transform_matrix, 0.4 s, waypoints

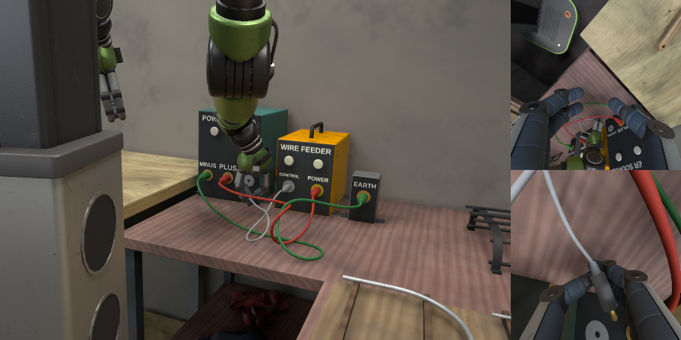R 618 -208 886, 14 11 -98, -19 98 8, 0, tips 0 2 141, 12 -2 144, -12 0 144. L 455 84 1124, 9 -19 -98, 92 39 1, 33, tips 0 26 145, 12 -24 147, -12 -24 147. Base. Camera -425 -260 1219, 97 4 -23, 5 -100 4
right matrix: -0.972 -0.189 0.141 0.618 -0.175 0.979 0.109 -0.208 -0.158 0.081 -0.984 0.886; gripper: 0.000; thumb: 0.000 0.002 0.141; index: 0.012 -0.002 0.144; middle: -0.012 0.000 0.144
left matrix: -0.376 0.923 0.085 0.455 0.903 0.385 -0.188 0.084 -0.206 0.006 -0.978 1.124; gripper: 0.033; thumb: 0.000 0.026 0.145; index: 0.012 -0.024 0.147; middle: -0.012 -0.024 0.147
base: 0.000 0.000 0.000

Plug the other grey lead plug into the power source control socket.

right matrix: -0.930 -0.351 0.107 0.611 -0.342 0.935 0.096 -0.217 -0.134 0.053 -0.990 0.874; thumb: 0.000 0.023 0.126; index: 0.012 -0.019 0.133; middle: -0.012 -0.018 0.133
left matrix: -0.382 0.920 0.083 0.455 0.900 0.391 -0.192 0.084 -0.210 0.001 -0.978 1.124; index: 0.012 -0.025 0.146; middle: -0.012 -0.025 0.146
